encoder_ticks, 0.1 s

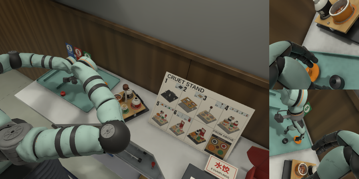R joints 94 85 -68 128 107 -69 55, 438 -174 1094, 0 0 -100, 82 57 0, 62, tips 12 2 105, 18 77 105, 4 77 105. L joints 73 29 -66 81 68 -67 54, 572 -22 879, 0 0 -100, -82 57 0, 49, tips 13 -8 104, 18 -70 106, 4 -70 106. Torso joints 246. Base. Camera 13 -698 1765, 56 38 -74, 57 -82 0
3116,3018,1277,3510,3271,1258,2671,62,12,2,105,18,77,105,4,77,105,2882,2374,1297,2972,2826,1288,2668,49,13,-8,104,18,-70,106,4,-70,106,246,0,0,2048

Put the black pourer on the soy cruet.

3116,3019,1278,3510,3271,1259,2670,62,12,2,105,18,77,105,4,77,106,2871,2364,1292,2954,2814,1307,2649,49,12,-8,104,18,-70,106,4,-70,106,246,0,0,2048
